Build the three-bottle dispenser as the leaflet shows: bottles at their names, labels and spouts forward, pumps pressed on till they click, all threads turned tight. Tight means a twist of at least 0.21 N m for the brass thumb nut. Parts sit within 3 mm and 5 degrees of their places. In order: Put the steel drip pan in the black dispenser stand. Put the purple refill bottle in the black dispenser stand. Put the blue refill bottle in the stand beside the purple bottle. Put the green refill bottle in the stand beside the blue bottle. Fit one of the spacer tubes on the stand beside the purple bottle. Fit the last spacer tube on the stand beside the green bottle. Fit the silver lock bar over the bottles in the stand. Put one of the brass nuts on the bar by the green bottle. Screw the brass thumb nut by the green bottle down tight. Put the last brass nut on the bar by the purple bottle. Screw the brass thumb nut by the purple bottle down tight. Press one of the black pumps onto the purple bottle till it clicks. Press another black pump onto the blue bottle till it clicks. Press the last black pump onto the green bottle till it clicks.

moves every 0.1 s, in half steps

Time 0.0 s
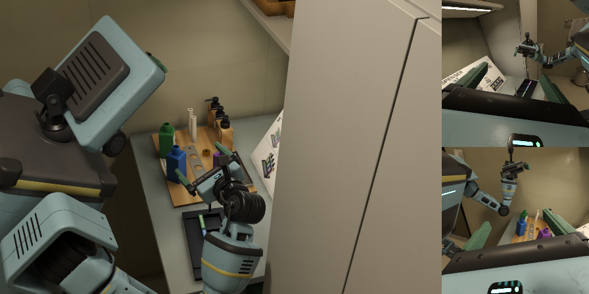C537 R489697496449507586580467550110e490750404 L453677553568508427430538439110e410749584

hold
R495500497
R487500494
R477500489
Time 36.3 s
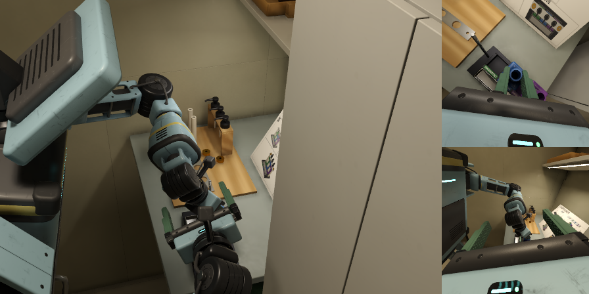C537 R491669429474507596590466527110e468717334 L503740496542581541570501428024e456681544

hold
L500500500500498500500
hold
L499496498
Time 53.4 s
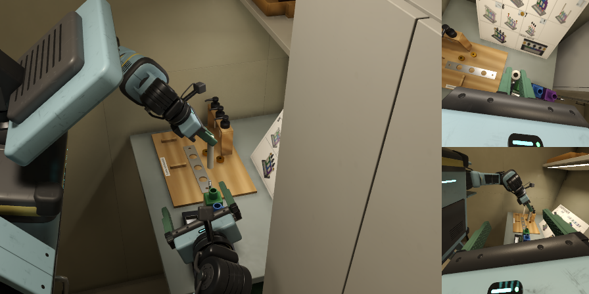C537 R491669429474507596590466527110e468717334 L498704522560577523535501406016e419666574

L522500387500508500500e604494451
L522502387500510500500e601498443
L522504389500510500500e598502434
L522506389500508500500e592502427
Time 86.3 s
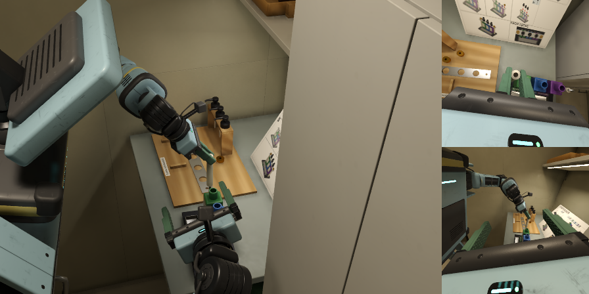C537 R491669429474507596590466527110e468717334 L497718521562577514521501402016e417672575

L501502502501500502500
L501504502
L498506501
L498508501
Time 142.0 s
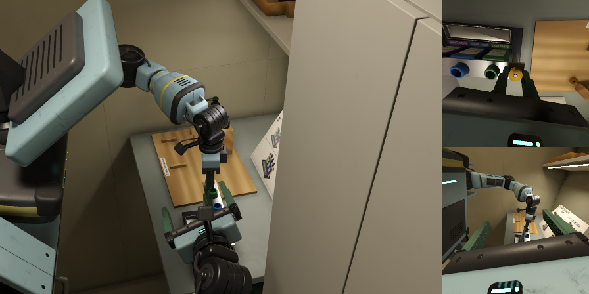C537 R491669429474507596590466527110e468718334 L496740521500600500499500600027e436670566

L500500500500548500500
L500500500500530500500
L500500500500512500500
hold
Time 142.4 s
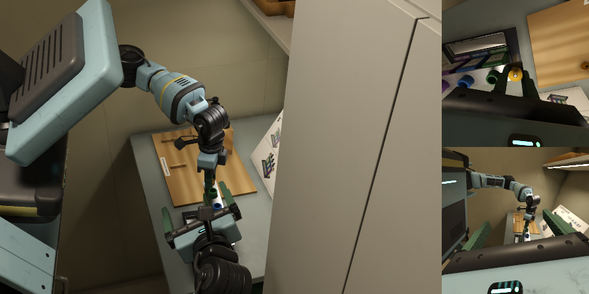C537 R491669429474507596590466527110e468718334 L496740521500600500521500598027e436671566

hold
L500500500500512500500
L500500500500524500500e502492499
L500500500500528500500
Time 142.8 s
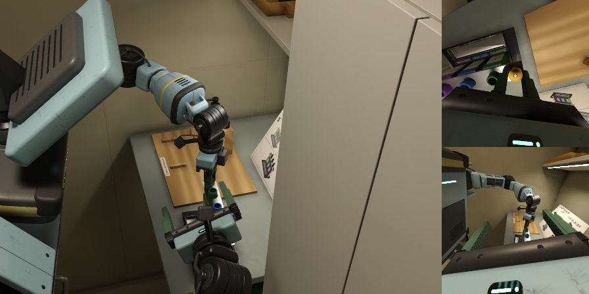C537 R491669429474507596590466527110e468718334 L496740521500600500530500595027e436670566

L500500500502526499500
L500500500502516499500
hold
hold
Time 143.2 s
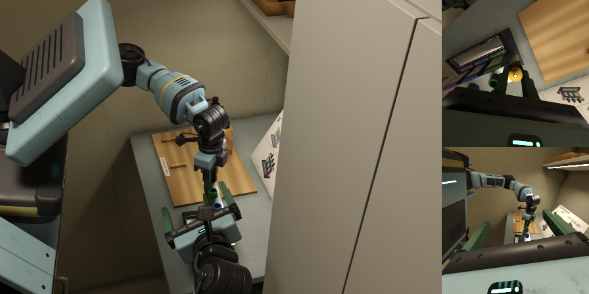C537 R491669429474507596590466527110e468718334 L496740521500600501541500591026e436670566

L500500500500508500500
L500500500500514500500
L500500500500516500500
L500500500500518500500
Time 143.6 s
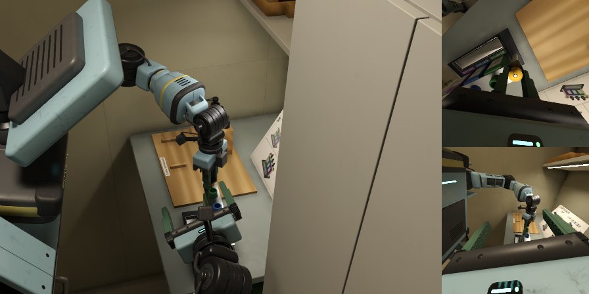C537 R491669429474507596590466527110e468718334 L496740521500600500547500588027e436670566

hold
hold
hold
L500500500500502500513
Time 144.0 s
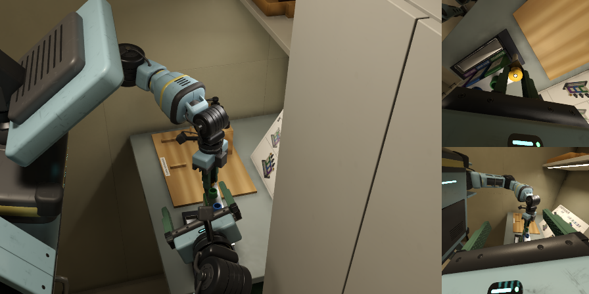C537 R491669429474507596590466527110e468718334 L496740521500600500551500586026e436670566

hold
hold
hold
L500494500
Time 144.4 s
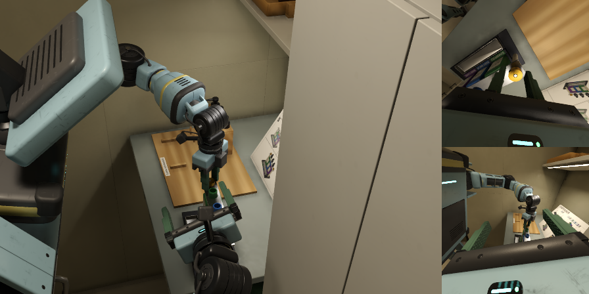C537 R491669429474507596590466527110e468718334 L496740521500600500552500585039e436670566

L498486501
L499472503500494500503
L501458504499484498500
L504450513499468496505
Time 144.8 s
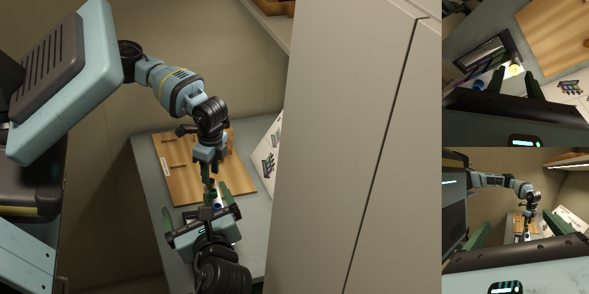C537 R491669429474507596590466527110e468718334 L496733522501600500544499590045e435667566

L506450530497450492500
L508460550497436491500
L512476568499428490500e466488518
L517488583501422489504
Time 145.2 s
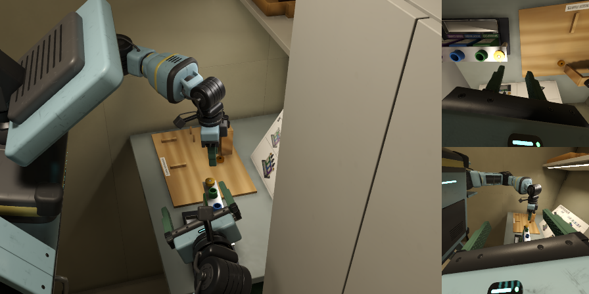C537 R491669429474507596590466527110e468718334 L498726532507600501503499600045e428664570

L518496591503420489500
L517504596503420489500
L514508592505420490500
L511520585508420491500
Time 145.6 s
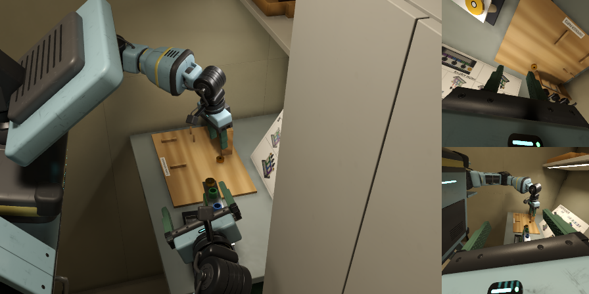C537 R491669429474507596590466527110e468718334 L502726554512599511438499578049e423665573

L511538577508420491500
L509556566508420493500e516512492
L507570559511420494500
L505576553511420496500
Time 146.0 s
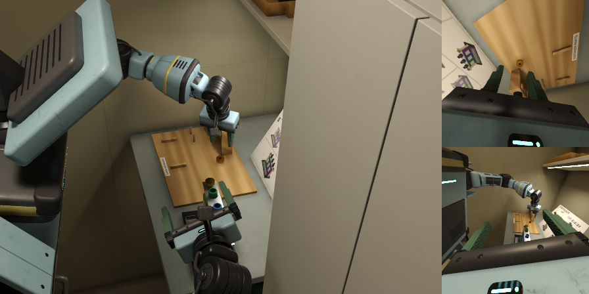C537 R491669429474507596590466527110e468717334 L503740569505597525404498528049e426669571

L502580550510420499500
L503574547510424499500
L501566540510434499500
L499552530508448499500
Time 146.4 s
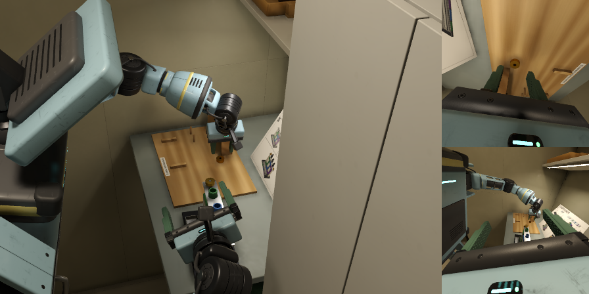C537 R491669429474507596590466527110e468717334 L503755579490595531403498474049e435677565

L501534521506466500500
L501518510503480501500
hold
L500502500
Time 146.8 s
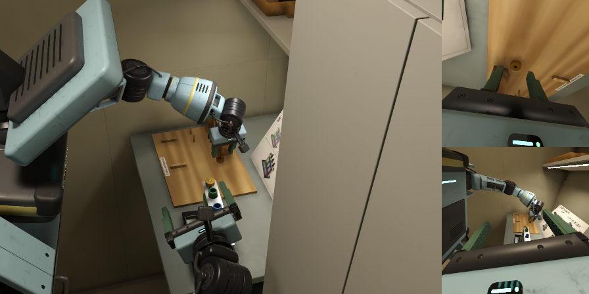C537 R491669429474507596590466527110e468717334 L503759581486594531408498462049e439680562

hold
hold
L499510503502500499493
L496520508
L495528510
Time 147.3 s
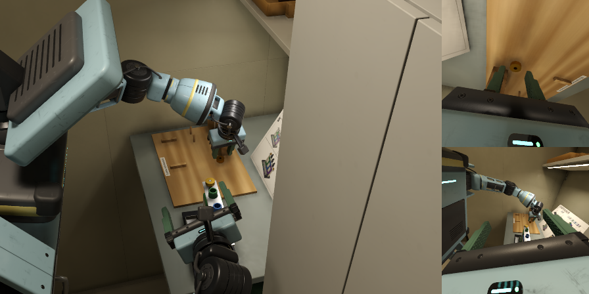C537 R491669429474507596590466527110e468717334 L503761582486594532408499462042e439681562

L495532510
L496530508
L496520508
L499512504
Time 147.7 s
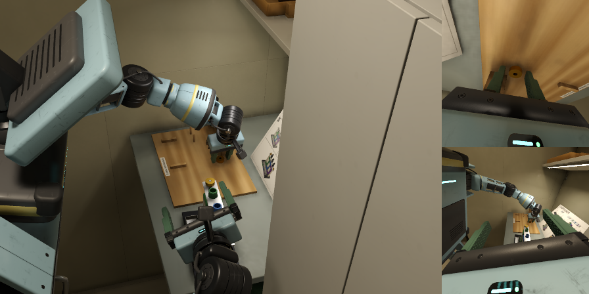C537 R491669429474507596590466527110e468717334 L502767583486594532408499462042e440684561

L499508503
hold
hold
L500500500500500500460
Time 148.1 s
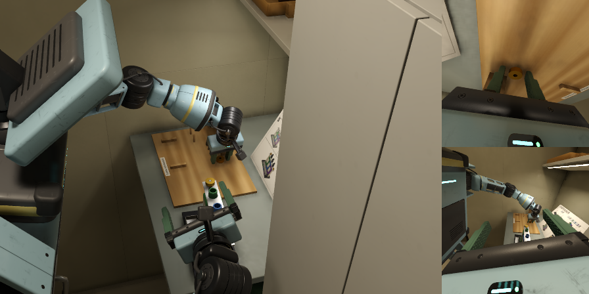C537 R491669429474507596590466527110e468717334 L502768584486594532407499462042e440684560

L500500500500500500460
L500500500500500500466
hold
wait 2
L499492498
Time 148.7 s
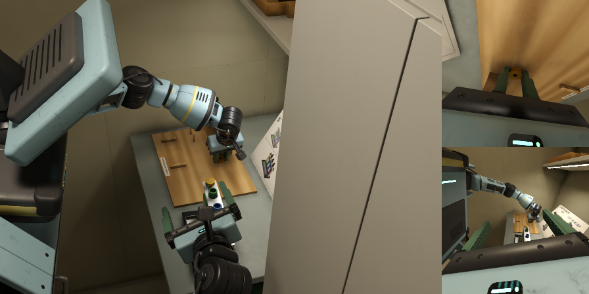C537 R491669429474507596590466527110e468717334 L502768584486594532407499462026e440684560

L500480494500498500500
L501462483500490500500
L499448466500482500500
L501432445500472500500
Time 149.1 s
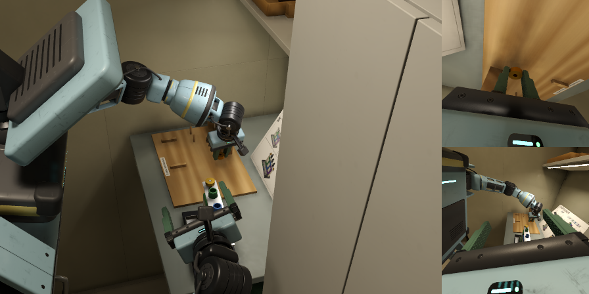C537 R491669429474507596590466527110e468717334 L502760580484594531410500455026e439681562

L499424427498464501500e511464501
L501422413498456501500e517464494
L501422407500452500500
L501422403501450502500
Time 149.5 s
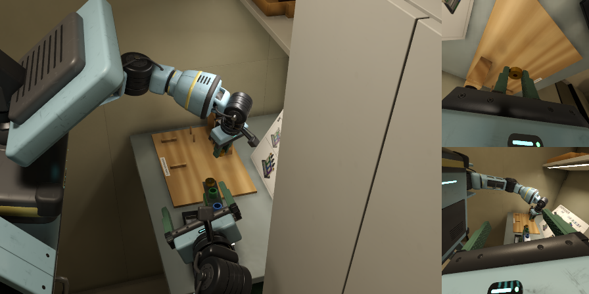C537 R491669429474507596590466527110e468718334 L502744562476594524429500430026e442674561

L501428401499450503500
L503442394498452501500
L503454389500452500500
L503472383501450502500
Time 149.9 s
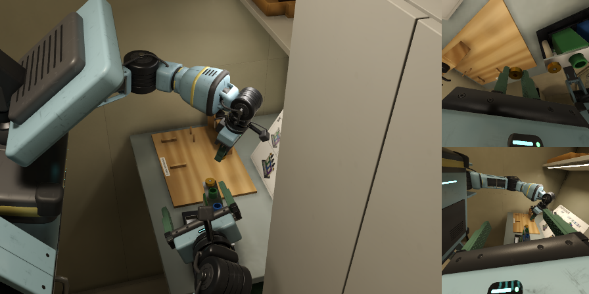C537 R491669429474507596590466527110e468718334 L503730539468594514459500409026e448670556

L506488378500450500500
L505498374500450500500e535504461
L505498374498450501500e535504459
L505498374498450501500e534508455
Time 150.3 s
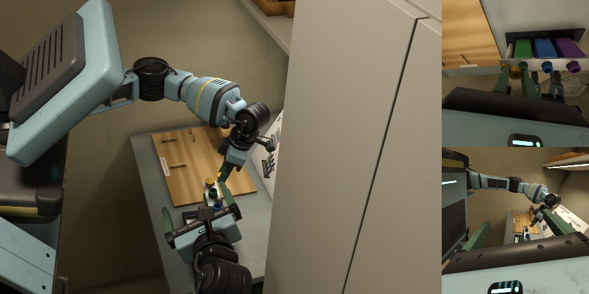C537 R491669429474507596590466527110e468718334 L504728511465594501496500400026e456671547

L507502375500452500500e531510454
L508508377500452500500
L507514380500452500500
L506516391500456500500
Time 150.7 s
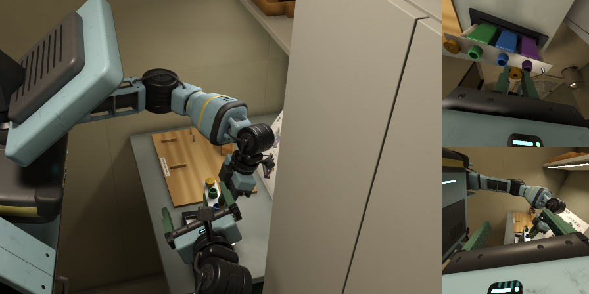C537 R491669429474507596590466527110e468718334 L505730484467594489532500405026e463674536

L506516410500462500500
L504516435498472501500
L504510461497482499500
L503506482
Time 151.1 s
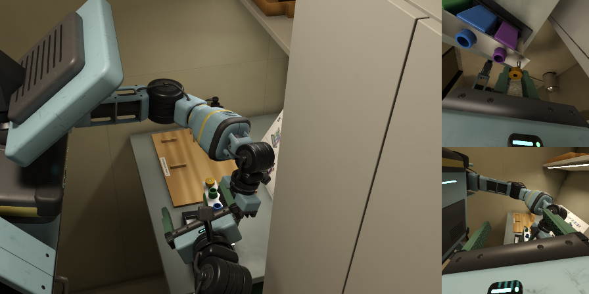C537 R491669429474507596590466527110e468718334 L506733468470594482552500415026e466677530

L501502496500498500500
L500500500
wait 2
L500500500
L500502500
L502506499
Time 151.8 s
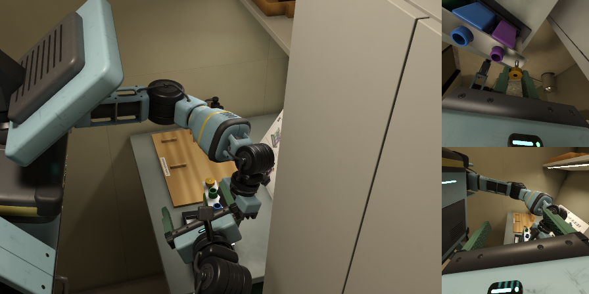C537 R491669429474507596590466527110e468718334 L506734468470594481553500415026e466677529

L503510501
L502512499
L500512500
L500510500
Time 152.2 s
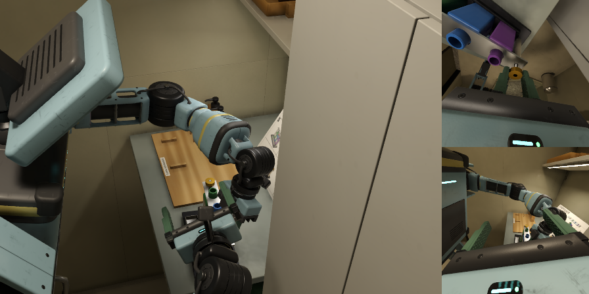C537 R491669429474507596590466527110e468718334 L507736468470594481553500415026e466678529

L500498500
hold
hold
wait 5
L500502500
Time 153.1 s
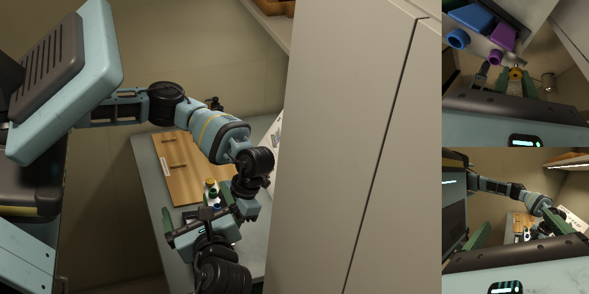C537 R491669429474507596590466527110e468718334 L507736468470594481553500415026e466678529

hold
L501504502
hold
L501502502
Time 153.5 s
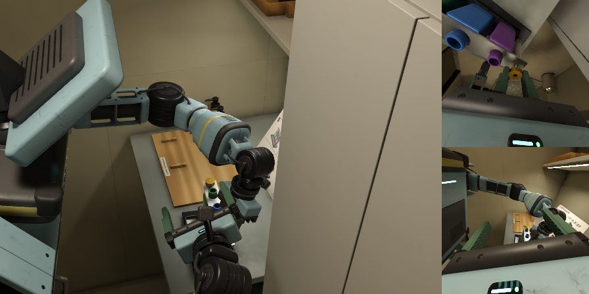C537 R491669429474507596590466527110e468718334 L507736468470594481553500415026e466678529

L501502502
L501504502
hold
L501502502
hold
L501502502
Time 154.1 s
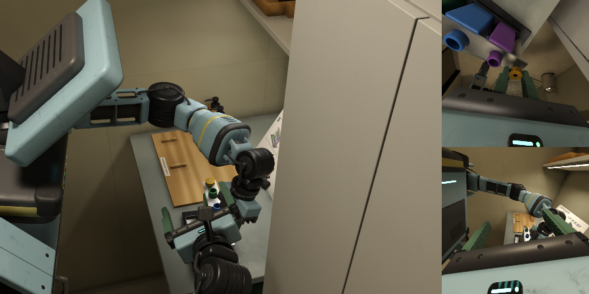C537 R491669429474507596590466527110e468718334 L507737468470594481553500415026e466679529

hold
hold
hold
L501502502
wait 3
L501502502
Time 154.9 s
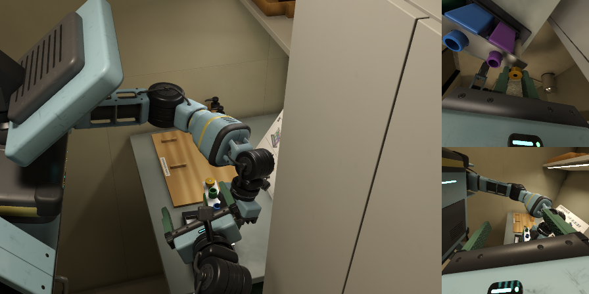C537 R491669429474507596590466527110e468718334 L507737468470594481553500415026e466679529

hold
hold
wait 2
L501502502
hold
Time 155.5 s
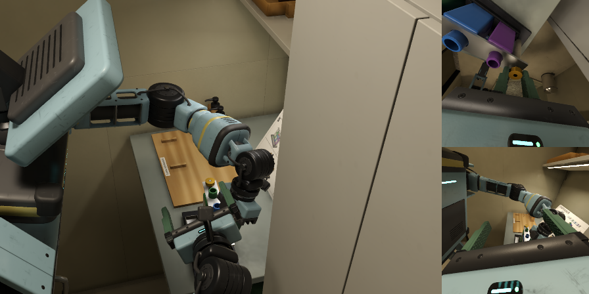C537 R491669429474507596590466527110e468718334 L507738468470594481553500415026e466679529

L501502502
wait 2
L501502502
hold
L501502502
L501504502
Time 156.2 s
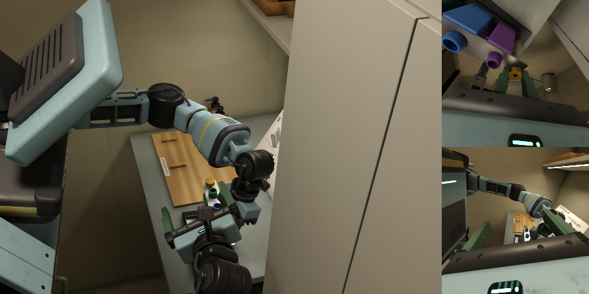C537 R491669429474507596590466527110e468717334 L507738468470594481553500415026e466679529

hold
hold
hold
L500502500
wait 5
L502502499
hold
L497502499
hold
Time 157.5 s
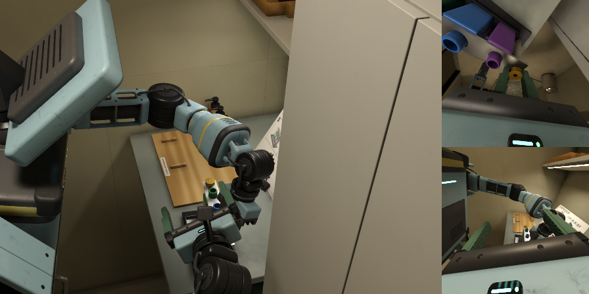C537 R491669429474507596590466527110e468718334 L507738468470594481553500415026e466679529

L500502500
L499502503
hold
hold
L501502504
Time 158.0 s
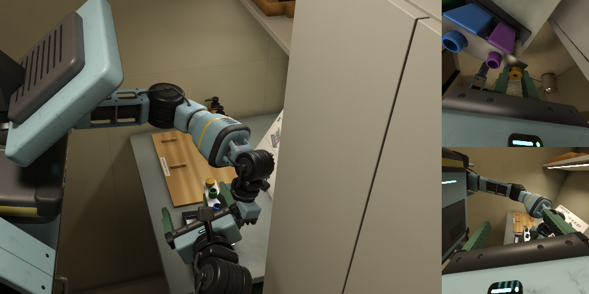C537 R491669429474507596590466527110e468718334 L507738468470594481553500415026e466679529

L503502503
hold
L503502501
hold
L500502500
hold
L499502498
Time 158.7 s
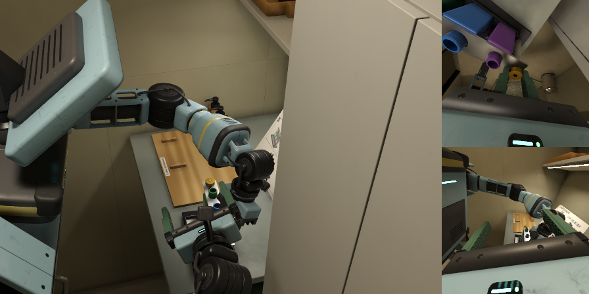C537 R491669429474507596590466527110e468718334 L507738468470594481553500415026e466679529

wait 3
L499502496
hold
L498500494
L497502492
L495502491
hold
L494500496
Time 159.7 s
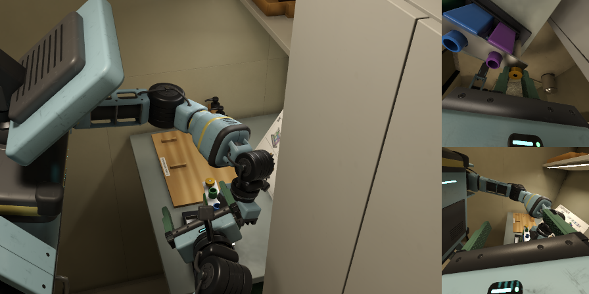C537 R491669430474507596590466527110e468718334 L507738468471594482553500415026e466679529

L497502497
hold
L497498499
L499496498
L500494500
hold
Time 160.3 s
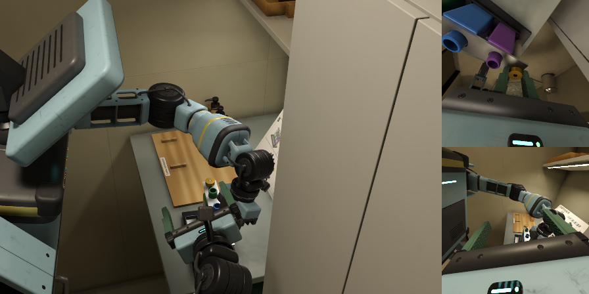C537 R491669429474507596590466527110e468718334 L507738468470594482553500415026e466679529

L500496500
L500500500
L500506500500498500500
L500510500
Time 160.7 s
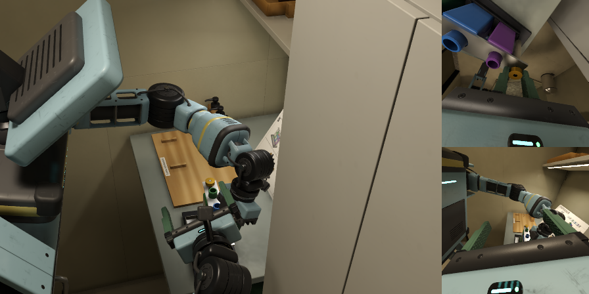C537 R491669429474507596590466527110e468717334 L507738468470594481553500415026e466679529

L500508500
L500506500
hold
L500504500
hold
L496502506
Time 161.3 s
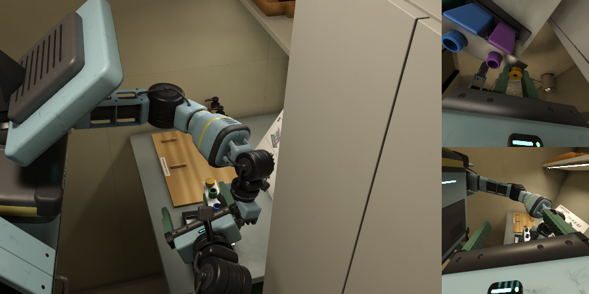C537 R491669429474507596590466527110e468718334 L507738468470594481554500416026e466679529

L496502508
hold
L500504506
L499504504
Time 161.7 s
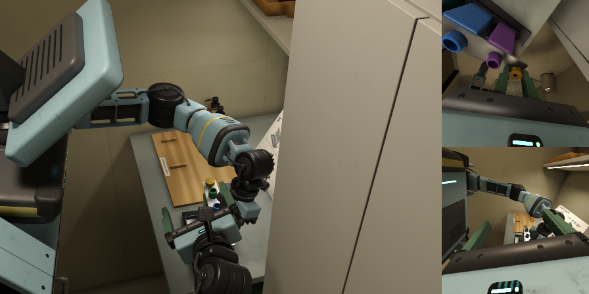C537 R491669429474507596590466527110e468718334 L507738468471594481554499416026e466679529

L501506504500500500500
hold
L501506502
L501504502
L501504502500500500500
hold
L501502502
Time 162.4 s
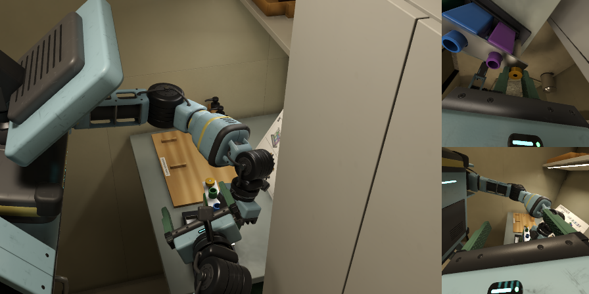C537 R491669429474507596590466527110e468718334 L507738468470593480553499415026e466679529

hold
L500502500
L499502496
L497498499
L497496503
L496498506
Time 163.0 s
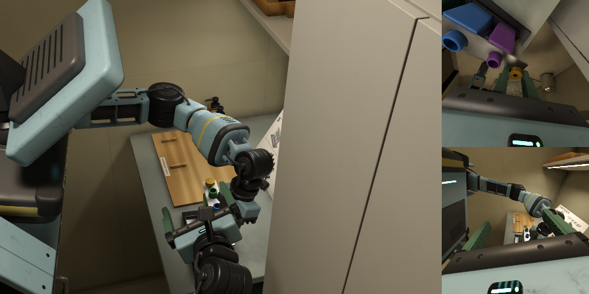C537 R491669429474507596590466527110e468718334 L507738468471594480554499416026e466679530

hold
L497502503
L497504503501500502500
hold
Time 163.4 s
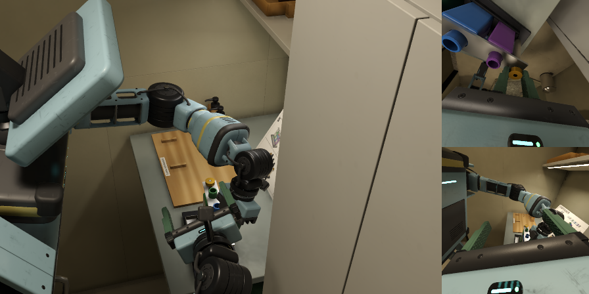C537 R491669429474507596590466527110e468717334 L507738468471594480554498416026e465679530

L495504504
L495504504
L497504503
L499504503
L501504502501498502500
hold
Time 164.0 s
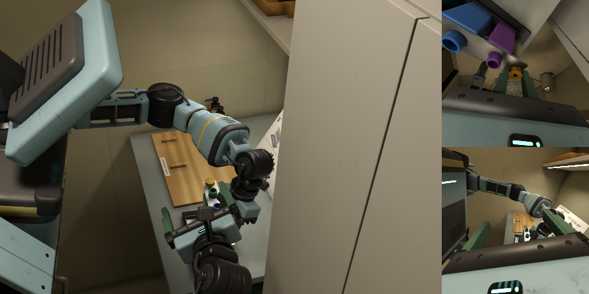C537 R491669429474507596590466527110e468718334 L507738468471593480554499416026e465680530

L502504499
hold
L500502500
hold
hold
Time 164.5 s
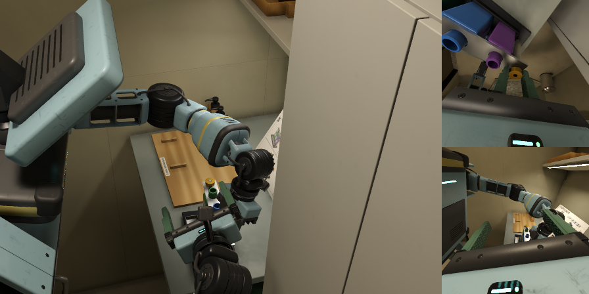C537 R491669429474507596590466527110e468718334 L507738468471593480554499416026e466679529

L501502502
L503502501
L503502503
L504502505
L506502506
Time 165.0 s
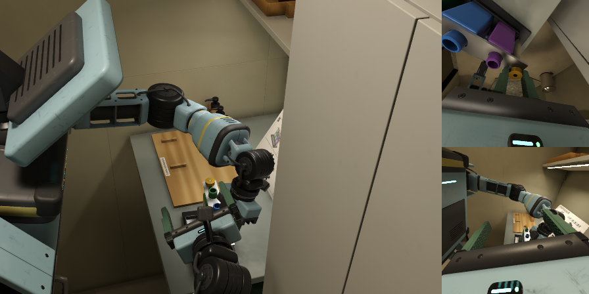C537 R491669429474507596590466527110e468718334 L507738468470593479554499416026e466680529

L501500502500500500500
hold
hold
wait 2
L503500501500500500510
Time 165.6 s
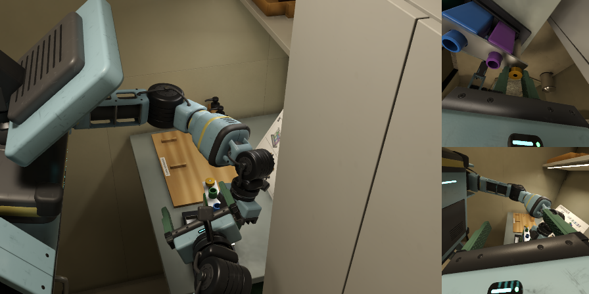C537 R491669429474507596590466527110e468718334 L507738468470593479554499416026e466680529

L503500501500500500508
hold
L499500498
hold
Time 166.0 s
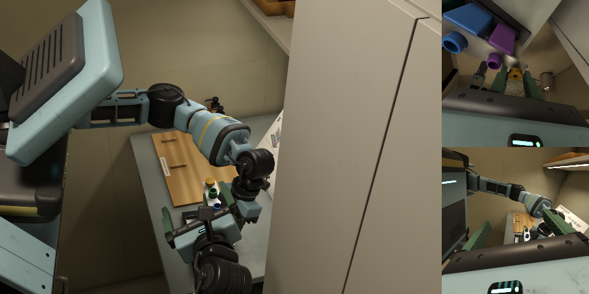C537 R491669429474507596590466527110e468717334 L507738468470593479554499416034e466680529

L499502498503494497500
L500502500510484492500
L501502502516472486500
L503502501522462482500
